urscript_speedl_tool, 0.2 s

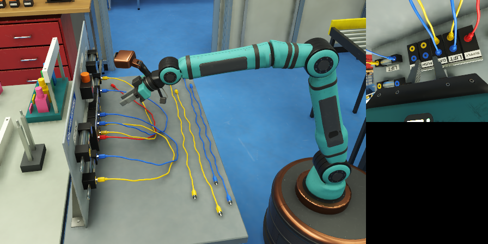R -232 772 1150, -82 57 -1, 1 0 -100, 30. Camera 1803, 0 61 79, 100 0 0

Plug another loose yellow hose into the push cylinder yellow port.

speedl(in_tool([0.050, -0.170, -0.090, 0.54, 0.00, 0.39]), a=5)
rq_move(186)
